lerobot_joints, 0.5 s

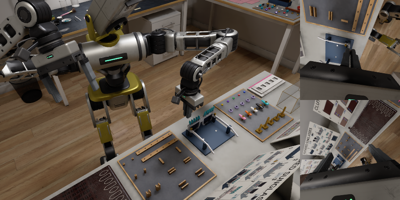R joints 123 41 -73 95 -75 103 -93, 431 -152 432, 40 19 -90, -36 -87 -34, 110. L joints 101 60 -95 122 97 -91 -12, 366 226 146, 0 0 -100, -96 -27 0, 6. Torso joints 345. Base. Camera 935 -95 799, -72 21 -66, 32 94 -5
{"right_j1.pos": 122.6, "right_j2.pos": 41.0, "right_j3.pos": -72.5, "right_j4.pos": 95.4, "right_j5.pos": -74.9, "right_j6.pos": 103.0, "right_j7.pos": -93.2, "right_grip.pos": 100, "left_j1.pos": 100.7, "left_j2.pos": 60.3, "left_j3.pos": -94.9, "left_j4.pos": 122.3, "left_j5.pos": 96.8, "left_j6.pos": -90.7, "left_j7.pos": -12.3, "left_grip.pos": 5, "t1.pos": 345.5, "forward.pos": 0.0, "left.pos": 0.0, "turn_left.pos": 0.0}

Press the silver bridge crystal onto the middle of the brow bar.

{"right_j1.pos": 122.9, "right_j2.pos": 40.8, "right_j3.pos": -72.5, "right_j4.pos": 94.9, "right_j5.pos": -74.8, "right_j6.pos": 103.3, "right_j7.pos": -93.3, "right_grip.pos": 100, "left_j1.pos": 99.8, "left_j2.pos": 76.0, "left_j3.pos": -96.2, "left_j4.pos": 124.1, "left_j5.pos": 94.2, "left_j6.pos": -91.8, "left_j7.pos": -26.6, "left_grip.pos": 0, "t1.pos": 343.6, "forward.pos": -0.1, "left.pos": 0.0, "turn_left.pos": 0.0}
